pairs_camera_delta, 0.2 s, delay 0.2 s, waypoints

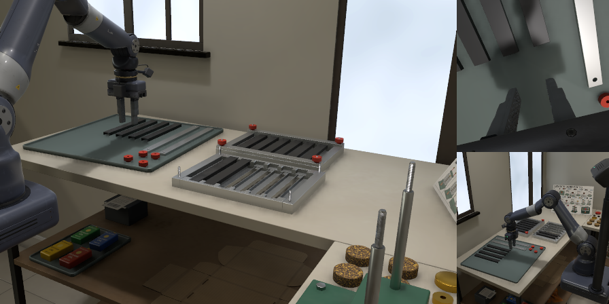R -307 -100 1460, -1 95 30, 90 14 -41, 35. Base. Camera 445, 1 -95 -31

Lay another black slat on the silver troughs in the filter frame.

position x=-35 y=-13 z=+41 rotation rx=-0.1 ry=+2.7 rz=+1.4 | base forward=+0 left=+0 turn_left=+0.0
